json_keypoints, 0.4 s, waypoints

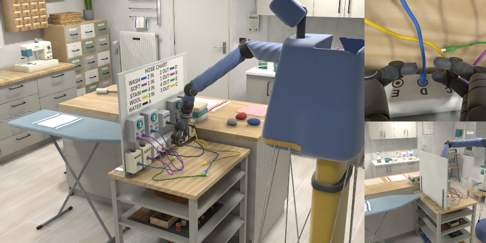R 884 -298 85, 19 14 -97, -2 99 14, 27, tips 0 -25 158, 15 24 160, -15 24 160. Base. Camera -515 1993 1134, 49 -81 -32, -86 -51 -2
{"arm": {"points": [860.8, -314.7, 201.4, 884.1, -320.6, 81.5, 883.1, -274.4, 88.1], "thumb": [0.0, -25.4, 158.4], "index": [15.2, 23.8, 159.9], "middle": [-15.2, 23.8, 160.0]}, "base": [0.0, 0.0, 0.000]}

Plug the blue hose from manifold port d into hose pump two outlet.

{"arm": {"points": [791.5, -326.8, 330.0, 821.2, -337.3, 211.9, 800.5, -295.8, 212.1], "thumb": [0.0, -25.5, 158.4], "index": [15.2, 24.1, 159.7], "middle": [-15.2, 24.6, 160.2]}}
